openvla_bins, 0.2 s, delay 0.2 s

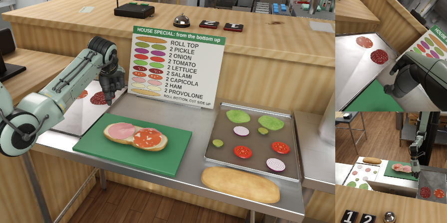R -217 -56 1018, -3 84 54, 4 -54 84, 22, tips 19 27 148, 20 85 150, 8 52 89, -13 48 80. Base. Camera 609, 4 -84 -54

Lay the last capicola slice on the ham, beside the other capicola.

102 117 151 127 132 129 49 128 128 128 128 128 128 128 128 128 128 128 128 128 128 128
